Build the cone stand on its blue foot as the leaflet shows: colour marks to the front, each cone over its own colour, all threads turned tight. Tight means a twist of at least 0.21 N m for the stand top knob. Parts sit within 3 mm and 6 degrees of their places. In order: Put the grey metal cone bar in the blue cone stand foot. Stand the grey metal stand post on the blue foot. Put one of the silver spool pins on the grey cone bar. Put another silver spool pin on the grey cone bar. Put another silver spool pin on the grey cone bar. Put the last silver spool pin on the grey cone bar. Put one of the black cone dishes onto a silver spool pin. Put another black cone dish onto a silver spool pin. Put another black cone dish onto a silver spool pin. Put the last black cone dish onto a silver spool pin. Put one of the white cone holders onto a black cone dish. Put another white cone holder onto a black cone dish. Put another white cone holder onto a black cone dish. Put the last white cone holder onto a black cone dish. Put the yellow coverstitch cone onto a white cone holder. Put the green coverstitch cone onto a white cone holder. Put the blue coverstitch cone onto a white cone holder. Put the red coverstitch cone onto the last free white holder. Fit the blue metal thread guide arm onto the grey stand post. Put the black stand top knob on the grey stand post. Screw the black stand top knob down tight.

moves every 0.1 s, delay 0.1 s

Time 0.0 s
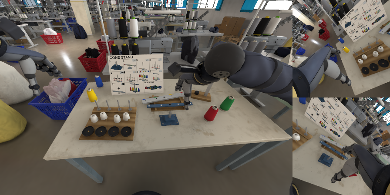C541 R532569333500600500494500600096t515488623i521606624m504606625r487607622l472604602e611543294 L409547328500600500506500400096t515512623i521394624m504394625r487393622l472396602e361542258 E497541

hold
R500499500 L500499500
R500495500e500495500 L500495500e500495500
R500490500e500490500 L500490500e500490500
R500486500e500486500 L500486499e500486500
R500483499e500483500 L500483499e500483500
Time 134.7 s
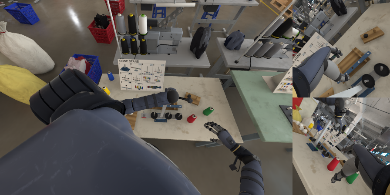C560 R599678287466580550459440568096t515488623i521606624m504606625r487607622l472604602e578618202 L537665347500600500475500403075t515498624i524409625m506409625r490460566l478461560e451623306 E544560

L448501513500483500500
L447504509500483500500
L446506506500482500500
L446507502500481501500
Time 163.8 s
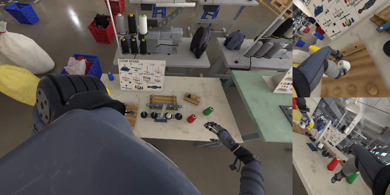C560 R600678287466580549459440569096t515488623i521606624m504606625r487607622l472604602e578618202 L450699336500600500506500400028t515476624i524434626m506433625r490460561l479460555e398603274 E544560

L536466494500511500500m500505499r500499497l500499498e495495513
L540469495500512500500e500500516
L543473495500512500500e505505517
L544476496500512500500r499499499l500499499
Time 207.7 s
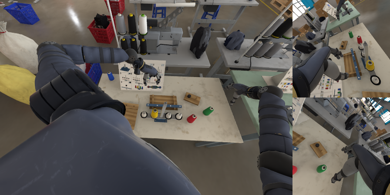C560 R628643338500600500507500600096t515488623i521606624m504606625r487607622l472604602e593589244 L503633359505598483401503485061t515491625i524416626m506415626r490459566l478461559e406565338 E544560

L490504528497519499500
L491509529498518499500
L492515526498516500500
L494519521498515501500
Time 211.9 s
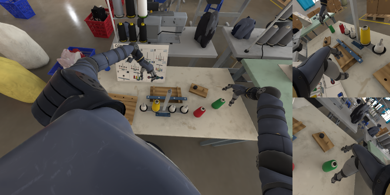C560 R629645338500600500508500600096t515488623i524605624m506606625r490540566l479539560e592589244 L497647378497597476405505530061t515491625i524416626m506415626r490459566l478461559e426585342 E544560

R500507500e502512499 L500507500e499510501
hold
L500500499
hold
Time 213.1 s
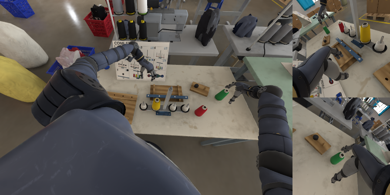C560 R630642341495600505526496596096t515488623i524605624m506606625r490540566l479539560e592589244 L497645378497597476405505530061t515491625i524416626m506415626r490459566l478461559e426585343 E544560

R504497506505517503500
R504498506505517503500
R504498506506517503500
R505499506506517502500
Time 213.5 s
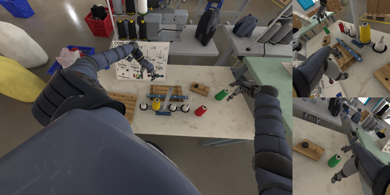C560 R632640344492599515551491586096t515488623i524605624m506606625r490540566l479539560e591592244 L497645378497597476405505530061t515491625i524416626m506415626r490459566l478461559e426585343 E544560

R504501507506517502500
R504502507506517502500
R503504507505515501500
R503505506505513500500
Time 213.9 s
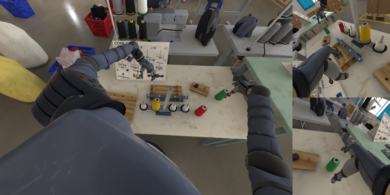C560 R634640347494597526571486569096t515488623i524605624m506606625r490540566l479539560e587594244 L497645378497597476405505530061t515491625i524416626m506415626r490459566l478461559e426585343 E544560

R502505504504510500500
R502505502502507500500
R501505501501504500500
R500504500
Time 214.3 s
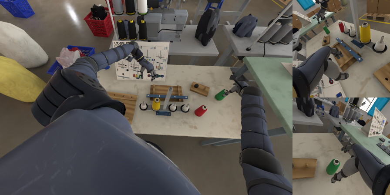C560 R635643349498595530580483558096t515488623i524605624m506606625r490540566l479539560e584595246 L497645378497597476405505530061t515491625i524416626m506415626r490459566l478461559e426585343 E544560

R500503500
hold
hold
hold
R501498501502500498500
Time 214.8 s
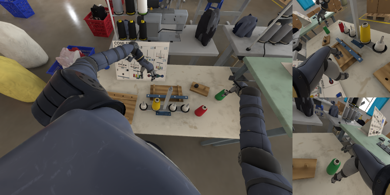C560 R635644349498595531580483558096t515488623i524605624m506606625r490540566l479539560e584596247 L497645378497597476405505530061t515491625i524416626m506415626r490459566l478461559e426585343 E544560

R502496504504500495500
R502496506505500493500
R501498507505500492500
R501501504505500493500
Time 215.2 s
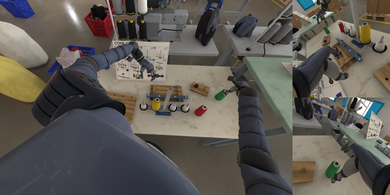C560 R636642352506593536578473556096t515488623i524605624m506606625r490540566l479539560e582597247 L497645378497597476405505530061t515491625i524416626m506415626r490459566l478461559e426585343 E544560

R501502502504500495500
R501503501
R500504500
hold
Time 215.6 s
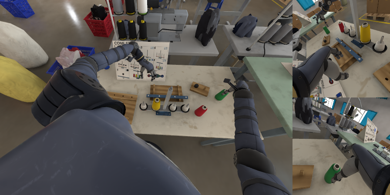C560 R637643353511591540576466555096t515488623i524605624m506606625r490540566l479539560e581598246 L497645378497597476405505530061t515491625i524416626m506415626r490459566l478461559e426585343 E544560

hold
hold
R499508500t500508501i500489501m500492500
R498516499t500512501i500485501m500488500
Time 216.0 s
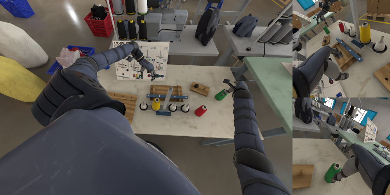C560 R637644353511591540576466555096t515488623i524605624m506606625r490540566l479539560e581598246 L497645378497597476405505530061t515491625i524416626m506415626r490459566l478461559e426585343 E544560

R499519499t500512501i500486500m500488500
R500519500t500512500i500489500m500488500e499495506
R500516500t500507500i500495500m500489500e501494506
R500511500t500506500i500496500m500495500e500494505
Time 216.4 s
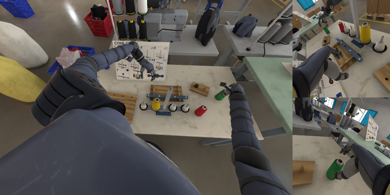C560 R636651353511591540576466555074t515501624i524589625m506593625r490540566l479539560e580597249 L497645378497597476405505530061t515491625i524416626m506415626r490459566l478461559e426585343 E544560

R500507500t500501500i499500500e500495504
R500504500t500509500i500496500m500498500r500500499l500500499e501497503
R500502499t500503500i500499500r500500499l501500500e500498501
R500501499t500508500i500495500m500496500l500500499e500499500
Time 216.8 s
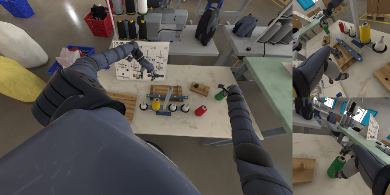C560 R636655353511591540576466555064t515507624i523585625m506587625r490540566l479539560e580595250 L497645378497597476405505530061t515491625i524416626m506415626r490459566l478461559e426585343 E544560

Rt500499500i500501500m500499500r500500501l500500501
hold
Rt500503500i500496500m501496500
Ri500495500m501495500
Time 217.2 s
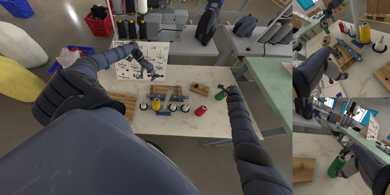C560 R636655353511591540576466555058t515511624i524584625m506584625r490540567l479539560e580595250 L497645378497597476405505530061t515491625i524416626m506415626r490459566l478461559e426585343 E544560

Rm500495500l500500499
Rt500504500i500495500m500495500r500500499
Rt500504500i500495500m500495500
Ri500495500m500495500
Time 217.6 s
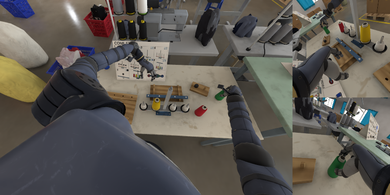C560 R636655353511591540576466555046t515516624i524577625m506578625r490540566l478539559e580595250 L497645378497597476405505530061t515491625i524416626m506415626r490459566l478461559e426585343 E544560

Rt500499500i500498500m500495500
Ri500500499m500495500
Rt500501500i500499500m500499500
Rt500509499i500496500m500498499r500500499
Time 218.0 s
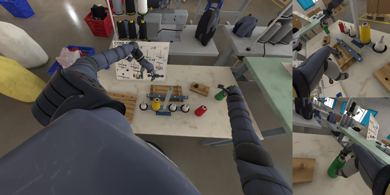C560 R636655353511591540576466555044t515515625i524575625m506573626r490540566l478539559e580595250 L497645378497597476405505530061t515491625i524416626m506415626r490459566l478461559e426585343 E544560

Rt501515498i500494500m500496499r500500497l501500497
Rt501516497i499492499m500494498
R500498500r500500497
R498491500500499500500t501515497i499491498m500492497r500500497l501501498
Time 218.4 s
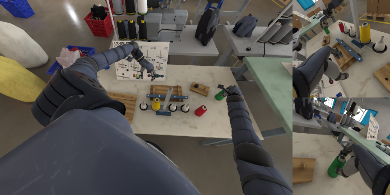C560 R636655353511591540576466555040t515518624i524574626m507573625r490540563l479539557e580595250 L497645378497597476405505530061t515491625i524416626m506415626r490459566l478461559e426585343 E544560

R494482499500498500500l501501498
R483475496500495500500m499492498r500500497l500501498
R471471492500492500500
R462471490501489500500m500494499r500501497l500500498
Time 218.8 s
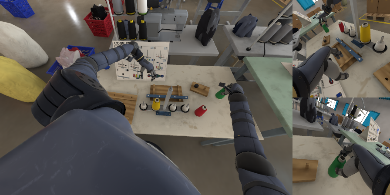C560 R631647351509591541573466559040t515518624i524573625m506572625r490540560l479540554e582600243 L497645378497597476405505530061t515491625i524416626m506415626r490459566l478461559e426585343 E544560

R457472489500487500500
R454474488500486500500r500501498l500501498e512507472
R454475488500485500500
R454477487500484501500t501516497r499501498
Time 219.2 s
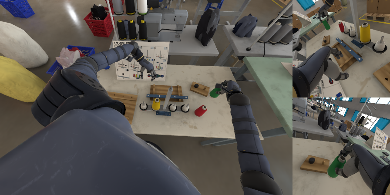C560 R612635347502591542560465572040t515518624i524573625m507572625r490541558l479541552e586606230 L497645378497597476405505530061t515491625i524416626m506415626r490459566l478461559e426585343 E544560

R453478487500484501500
R453479487500485501500
R453480487500485501500r500502499l500501499
R453481487500485500500
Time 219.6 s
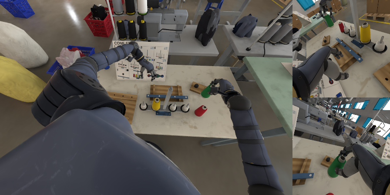C560 R591625341492591542543465584040t515518624i524573625m507572625r490542556l478541552e589607222 L497645378497597476405505530061t515491625i524416626m506415626r490459566l478461559e426585343 E544560

R452483486500485500500
R451485486500486501500
R451487485500488501500e502499499
R450489485500489500500e499501500
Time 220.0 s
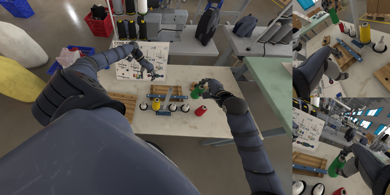C560 R569618334483591539524465591040t515518624i524573625m507572625r490543556l478542551e590607219 L497645378497597476405505530061t515491625i524416626m506415626r490459566l478461559e426585343 E544560

R451493485500489500500
R454498487500491501500
R461503488499493501500
R473508492499495500500
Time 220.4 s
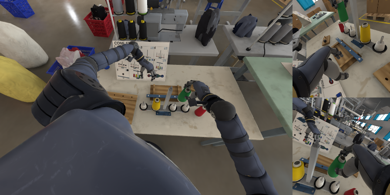C560 R548616328478591536511465593040t515518624i524573625m507572625r490543556l478542551e588609219 L497645378497597476405505530061t515491625i524416626m506415626r490459566l478461559e426585343 E544560

R484511495500497500500
R493510498
R498507499
hold
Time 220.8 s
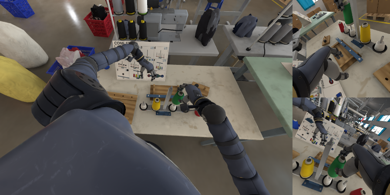C560 R542620326476591535507466594040t515518624i524573625m507572625r490543556l478542551e585611218 L497645378497597476405505530061t515491625i524416626m506415626r490459566l478461559e426585343 E544560

R501501500
hold
Rt503516498
hold
hold
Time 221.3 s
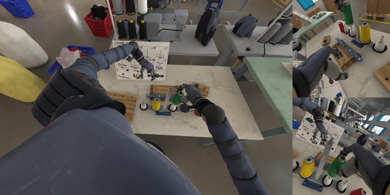C560 R542621326476591535507466594040t515518624i524573625m507572625r490543556l478542551e585612217 L497645378497597476405505530061t515491625i524416626m506415626r490459566l478461559e426585343 E544560

R500501500498500499500
R500502501497500499500
R500504501
R500506500499500500500
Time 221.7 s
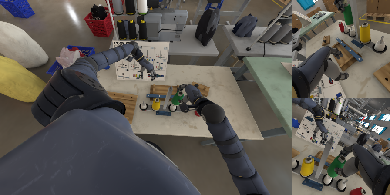C560 R542622326477592533507468594040t516518625i524573625m507572625r490543556l478542551e585611219 L497645378497597476405505530061t515491625i524416626m506415626r490459566l478461559e426585343 E544560

R500507500t500516497
R500508500
R500511500
R500516499
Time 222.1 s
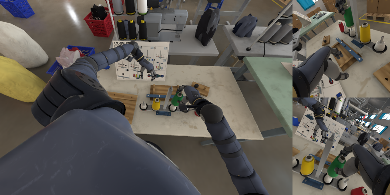C560 R542625327477592532507469595040t516518625i524573625m507572625r490543556l478542551e584612218 L497645378497597476405505530061t515491625i524416626m506415626r490459566l478461559e426585343 E544560

R500521499
R500524499
R500524500
R500521500
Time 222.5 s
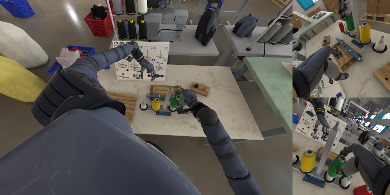C560 R542634326477592532507469595040t515518625i524573625m507572625r490543556l478542551e582614215 L497645378497597476405505530061t515491625i524416626m506415626r490459566l478461559e426585343 E544560

R500516500
R500512500
R500508500
R500505499
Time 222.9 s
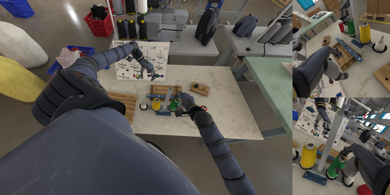C560 R542641327477592532507469595040t515518625i524573625m507572625r490543556l478542551e580616213 L497645378497597476405505530061t515491625i524416626m506415626r490459566l478461559e426585343 E544560

R500502499
R500501500
hold
hold
hold
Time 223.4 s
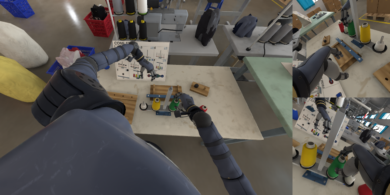C560 R542643327477592532507469595040t515518625i524573625m507572625r490543556l478542551e580616213 L497645378497597476405505530061t515491625i524416626m506415626r490459566l478461559e426585343 E544560

Le503507497
Le505514494
Le506516493
Le507516493
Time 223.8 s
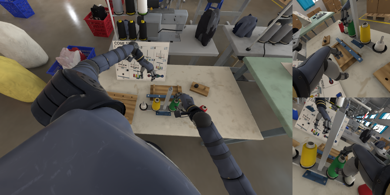C560 R542643327477592532507469595040t515518625i524573625m507572625r490543556l478542551e580616213 L497645378498597476405505530061t515491625i524416626m506415626r490459566l478461559e427588341 E544560

Le509517492
Rt502515497 Le510517492
Rt501507499i499496499m500497499 L495499503500499500500
Rt500499500i500501500m500501500 L486497508501497500500e495502497
